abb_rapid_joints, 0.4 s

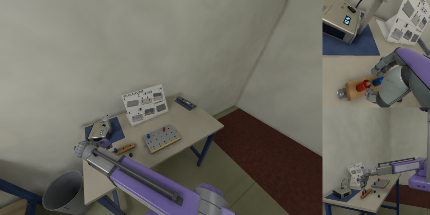R joints -47 85 126 -37 -79 84, 566 395 95, 0 -1 -100, 85 -52 0, 33, tips 15 24 122, 24 71 123, 6 71 122, -9 31 78, -18 32 70. Torso joints 709. Base. Head -16 39. Camera 38 149 840, 74 -22 -63, -28 -96 0
MoveAbsJ [-46.8,85.0,125.8,-37.0,-79.3,83.7], vmax, fine, tool0;
g_MoveTo 32.7;
Set_thumb [15.0,23.5,122.1];
Set_index [23.9,71.0,122.9];
Set_middle [6.4,71.4,122.5];
Set_ring [-8.6,31.2,78.1];
Set_little [-18.2,32.5,70.0];
Set_torso [709.0];
Set_base [0.0,0.0,0.0];
Set_head [-16.3,39.3];

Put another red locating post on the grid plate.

MoveAbsJ [-46.9,81.3,130.5,-37.4,-76.2,86.1], vmax, fine, tool0;
Set_thumb [15.0,23.4,122.1];
Set_index [23.9,71.9,122.9];
Set_middle [6.5,71.4,122.5];
Set_ring [-9.2,31.2,77.8];
Set_little [-18.0,32.8,70.5];
